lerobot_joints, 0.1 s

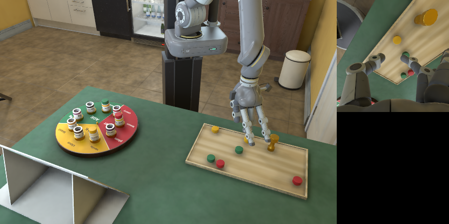R joints -27 37 -23 104 9 47 -27, 607 78 102, 4 0 -100, 99 12 4, 41, tips 0 -33 175, 30 125 157, 0 31 178, -30 122 159. Torso joints 821. Base. Camera 1351 -338 769, -78 14 -60, 18 98 -1
{"j1.pos": -26.6, "j2.pos": 37.3, "j3.pos": -23.4, "j4.pos": 104.3, "j5.pos": 9.2, "j6.pos": 46.9, "j7.pos": -27.4, "grip.pos": 27, "thumb_x.pos": 0.0, "thumb_y.pos": -33.1, "thumb_z.pos": 175.5, "index_x.pos": 30.3, "index_y.pos": 124.7, "index_z.pos": 156.8, "middle_x.pos": 0.0, "middle_y.pos": 31.3, "middle_z.pos": 177.6, "ring_x.pos": -30.3, "ring_y.pos": 122.1, "ring_z.pos": 159.3, "t1.pos": 820.7, "forward.pos": 0.0, "left.pos": 0.0, "turn_left.pos": 0.0}

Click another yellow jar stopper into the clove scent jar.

{"j1.pos": -28.0, "j2.pos": 40.7, "j3.pos": -22.1, "j4.pos": 101.7, "j5.pos": 10.8, "j6.pos": 45.5, "j7.pos": -24.7, "grip.pos": 27, "thumb_x.pos": 0.0, "thumb_y.pos": -33.1, "thumb_z.pos": 175.0, "index_x.pos": 30.3, "index_y.pos": 124.9, "index_z.pos": 156.6, "middle_x.pos": 0.0, "middle_y.pos": 30.6, "middle_z.pos": 177.5, "ring_x.pos": -30.3, "ring_y.pos": 125.3, "ring_z.pos": 157.0, "t1.pos": 820.6, "forward.pos": -0.2, "left.pos": 0.0, "turn_left.pos": 0.0}
